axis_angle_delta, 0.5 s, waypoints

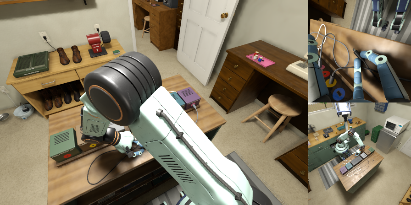R 328 109 879, -19 -62 -76, 20 73 -65, 70, tips 0 -106 133, 14 2 148, -8 -2 142. Base. Camera 43 176 1527, 60 -28 -75, -43 -90 0

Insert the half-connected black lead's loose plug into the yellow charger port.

position: -0.4 0.4 3.1; gripper: 5.5; thumb: 0.0 0.0 0.0; index: -1.4 -0.3 -0.7; middle: 1.5 0.0 -0.8
base: 0.0 0.0 0.0
